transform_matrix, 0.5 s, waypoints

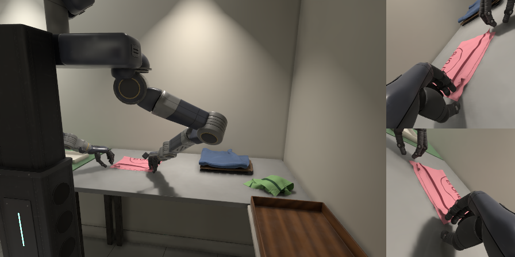R 432 -150 810, 26 23 -94, 72 60 35, 20, tips 15 29 125, 21 64 125, 4 64 125, -13 65 121, -28 67 109. L 452 116 809, 26 -24 -94, -68 64 -35, 19, tips 15 -30 124, 21 -64 125, 4 -64 125, -13 -65 122, -28 -66 109. Base. Camera -603 -515 1259, 97 14 -21, 15 -99 2
right matrix: -0.644 0.718 0.264 0.432 0.765 0.601 0.231 -0.150 0.007 0.351 -0.936 0.810; gripper: 0.020; thumb: 0.015 0.029 0.125; index: 0.021 0.064 0.125; middle: 0.004 0.064 0.125; ring: -0.013 0.065 0.121; little: -0.028 0.067 0.109
left matrix: -0.686 -0.680 0.258 0.452 -0.728 0.644 -0.237 0.116 -0.004 -0.350 -0.937 0.809; gripper: 0.019; thumb: 0.015 -0.030 0.124; index: 0.021 -0.064 0.125; middle: 0.004 -0.064 0.125; ring: -0.013 -0.065 0.122; little: -0.028 -0.066 0.109
base: 0.000 0.000 0.000

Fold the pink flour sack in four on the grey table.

right matrix: -0.696 0.683 0.222 0.421 0.718 0.660 0.219 -0.158 0.004 0.312 -0.950 0.839; gripper: 0.024; thumb: 0.015 0.027 0.125; index: 0.021 0.067 0.125; middle: 0.004 0.067 0.125; ring: -0.013 0.068 0.121; little: -0.028 0.070 0.109
left matrix: -0.736 -0.642 0.213 0.441 -0.677 0.702 -0.223 0.127 -0.006 -0.309 -0.951 0.838; gripper: 0.025; thumb: 0.015 -0.027 0.124; index: 0.021 -0.067 0.125; middle: 0.004 -0.067 0.125; ring: -0.013 -0.067 0.122; little: -0.028 -0.069 0.109
